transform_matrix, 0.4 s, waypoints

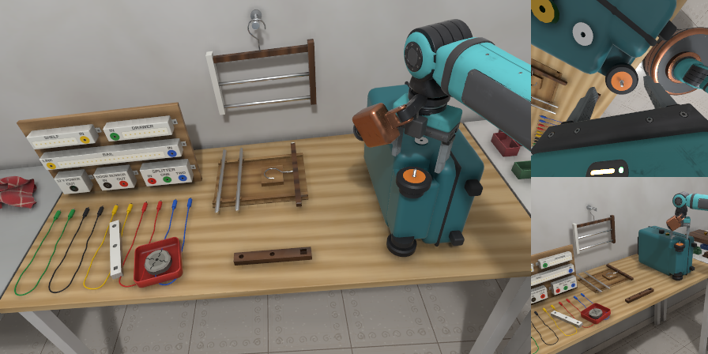R 606 -64 1068, 0 0 -100, -92 -39 0, 82. Camera 160 393 1570, 72 -22 -66, -39 -91 -12
matrix: 0.386 -0.922 0.000 0.606 -0.922 -0.386 -0.002 -0.064 0.002 0.001 -1.000 1.068; gripper: 0.082

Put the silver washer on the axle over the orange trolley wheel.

matrix: 0.561 -0.828 0.002 0.669 -0.828 -0.561 0.004 -0.132 -0.002 -0.004 -1.000 1.072; gripper: 0.039
